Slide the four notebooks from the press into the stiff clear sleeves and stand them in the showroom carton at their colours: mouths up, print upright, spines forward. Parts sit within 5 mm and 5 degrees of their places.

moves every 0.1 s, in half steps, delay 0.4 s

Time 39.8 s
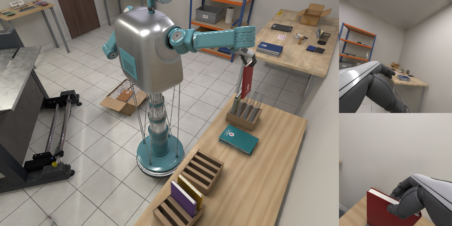C544 R621670530535593514580479444011t515534624i523560625m507560625e582601472 L507681637585541467453533418096t515512623i521394624m504394625e393677596

hold
hold
hold
R502498496502500501500
R509504484509498504500
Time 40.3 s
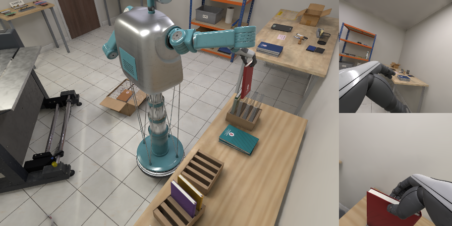C544 R621670531535593514580479444011t515534624i524560625m507560625e582601472 L507681637585541467453533418096t515512623i521394624m504394625e393677596

R515510469520496508500
R516516457526496511500
R515518454527496507500
R510524459526498504500
R506530464523500503500m498488494
R503536471516500502500
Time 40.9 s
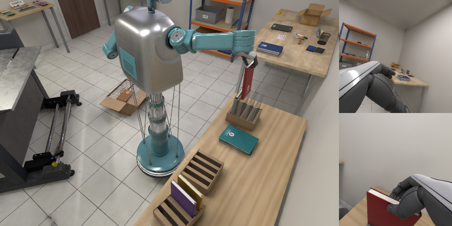C544 R622671528531593521581485443011t515534624i524560625m507560625e579604465 L507681637585541467452533418096t515512623i521394624m504394625e393677596

R502542479510500502500
R500548489m500489495
R500548496
R500538500
R500526500
